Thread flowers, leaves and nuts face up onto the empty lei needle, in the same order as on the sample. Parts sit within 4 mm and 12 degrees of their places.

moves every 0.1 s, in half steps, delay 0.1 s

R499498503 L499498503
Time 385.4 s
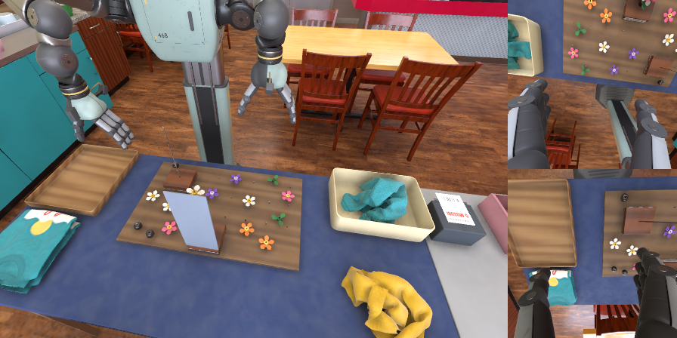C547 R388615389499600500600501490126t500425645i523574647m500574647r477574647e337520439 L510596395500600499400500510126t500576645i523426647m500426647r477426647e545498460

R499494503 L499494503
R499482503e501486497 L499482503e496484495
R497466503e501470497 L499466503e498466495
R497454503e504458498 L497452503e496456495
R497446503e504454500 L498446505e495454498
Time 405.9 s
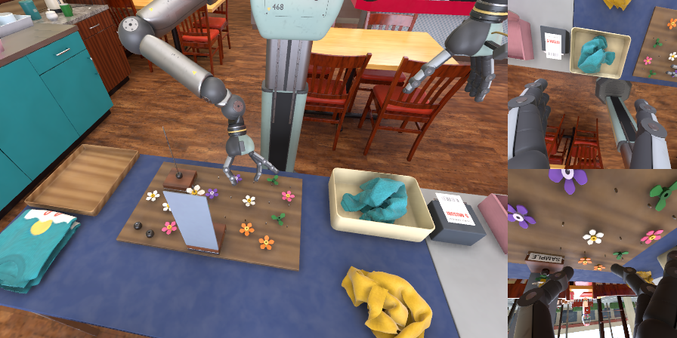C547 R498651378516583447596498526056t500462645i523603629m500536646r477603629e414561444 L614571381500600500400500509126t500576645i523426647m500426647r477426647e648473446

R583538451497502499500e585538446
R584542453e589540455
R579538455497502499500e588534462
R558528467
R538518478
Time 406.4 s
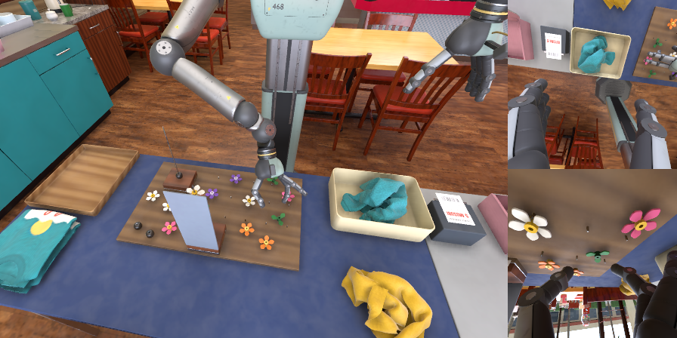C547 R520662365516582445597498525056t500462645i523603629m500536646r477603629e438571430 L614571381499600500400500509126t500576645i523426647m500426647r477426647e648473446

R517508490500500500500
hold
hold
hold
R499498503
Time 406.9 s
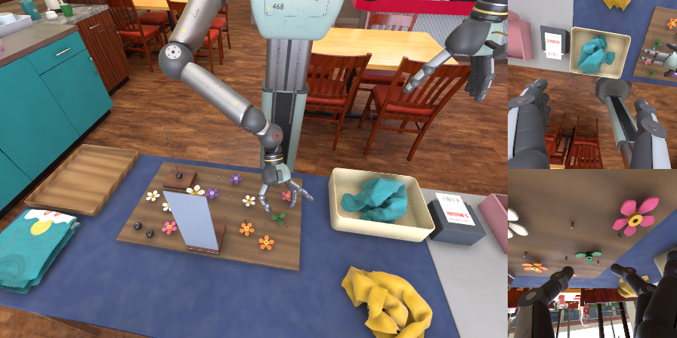C547 R524664363516582445597498525056t500462645i523603629m500536646r477603629e444573428 L614571381499600499400500509126t500576645i523426647m500426647r477426647e648473446

hold
hold
R496498502
hold
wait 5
R497512499
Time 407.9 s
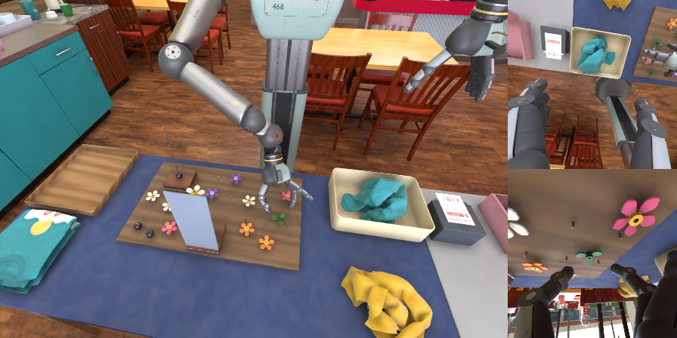C547 R524664362516582445597498525056t500462645i523603629m500536646r477603629e444573428 L614571381499600500400499509126t500576645i523426647m500426647r477426647e648473446

R496524495
R498524495
R498520496
R498520501
R497516503
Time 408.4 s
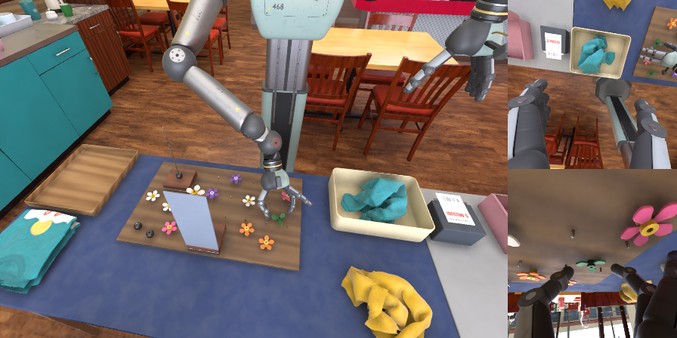C547 R524670361516582445597498525056t500462645i523603629m500536646r477603629e446575428 L614571381499600500400499509126t500576645i523426647m500426647r477426647e648473446

R498510501
R498502501
hold
hold
R499498503
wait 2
Rt500504500m500497500
Rt500505500m500495500
hold
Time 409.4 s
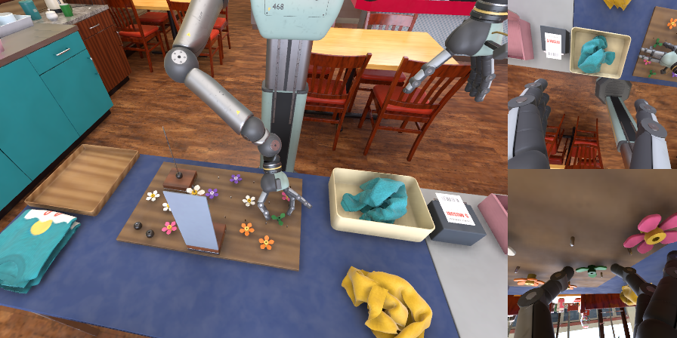C547 R523672361516582445597498525054t500463645i523603629m500535646r477603629e447576428 L614571381499600500400499509126t500576645i523426647m500426647r477426647e648473446

Rt500505500m500495500
Rt500505500m500495500
Rt500505500m500495500
Rt500501500m500498500
Rt500504499i500495504m500493499r500495504
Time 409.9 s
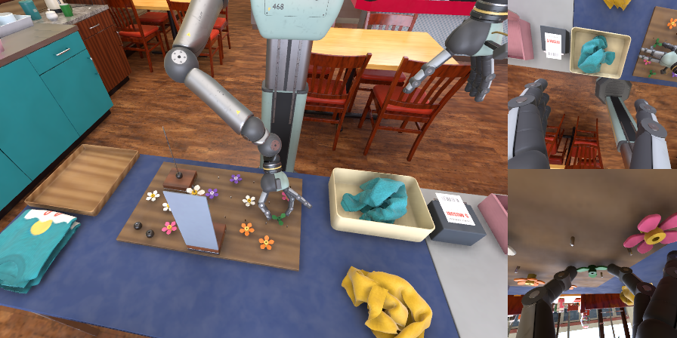C547 R523672361516582445597498525045t500467645i523603629m500530647r477603629e447576428 L614571381499600500400499509126t500576645i523426647m500426647r477426647e648473446

Ri500494505r500494505
Rt500505499i500494505m500492498r500494505
Rt500505499i500494505r500494505
Ri500494505r500494505
Ri500493505r500493505
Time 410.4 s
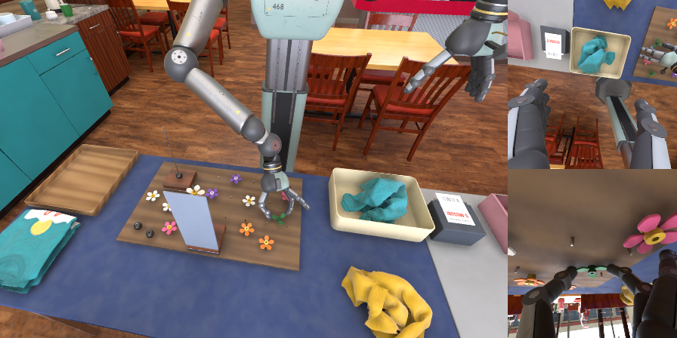C547 R523672361516582445597498525044t500468645i523596635m500529646r477596635e447576428 L614571381499600500400499509126t500576645i523426647m500426647r477426647e648473446

R496488502
R496468502
R483450510i500497502r500497502
R460444523i500497502r500497502e446468507
R442438531500498500500e428460515
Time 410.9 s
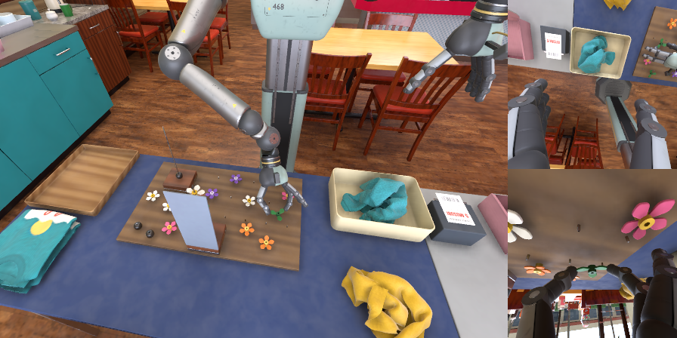C547 R521664363516582445597498525044t500468645i523589639m500529646r477589639e443574429 L614571381499600500400499509126t500576645i523426647m500426647r477426647e648473446

R431434536500496500500e419458526
R425430539500496500500e417456536
R422428542500496500500e416450543
R422430542500496500500e421450549
R424432541500496500500e426448554
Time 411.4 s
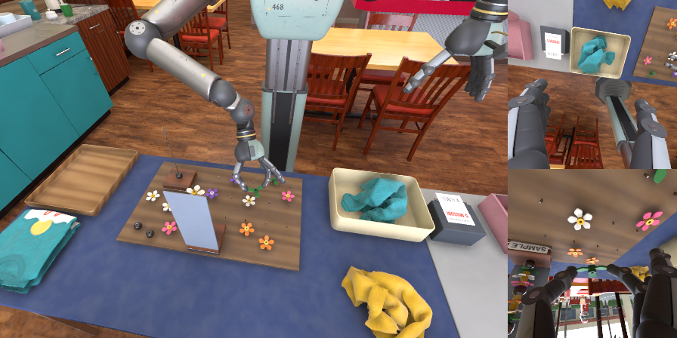C547 R501646373518582445596498528044t500468645i523588640m500529646r477587641e421562437 L614571381499600500400499509126t500576645i523426647m500426647r477426647e648473446

R424434541500496500500e432446558
R422434542
R422434542500498500500
R422436540500496500500
R422438542
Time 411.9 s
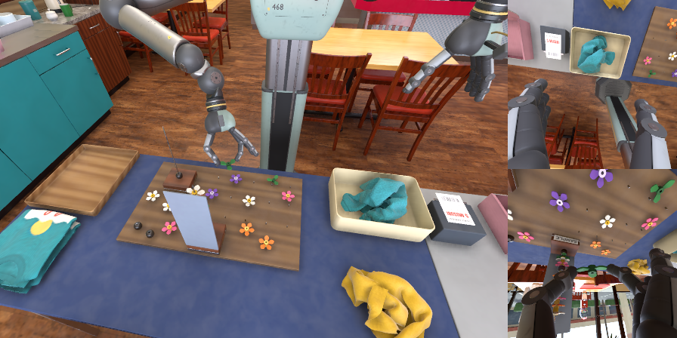C547 R480628384519582446595498531044t500468645i523587640m500529646r477587641e401547456 L613571381499600500400499509126t500576645i523426647m500426647r477426647e648473446

R421436543500498500500
R419438544500498500500
R419438544
R421440543500496500500
R416444543
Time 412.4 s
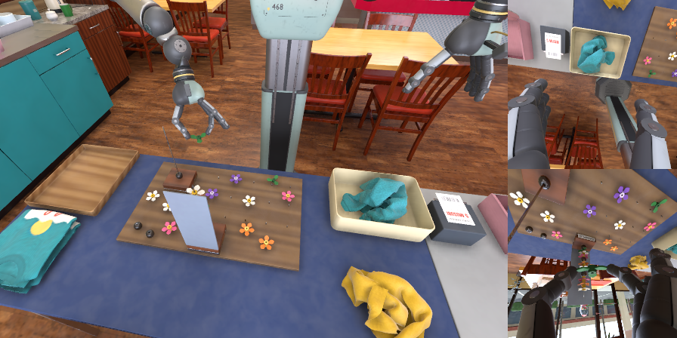C547 R457611395521582446594498533044t500468645i523587640m500529646r477587641e391535484 L613571381499600500400500509126t500576645i523426647m500426647r477426647e648473446

R411454541501496502500
R407468538
R418482527500498500500
R436492514500498500500e506498537
R463502497500498500500
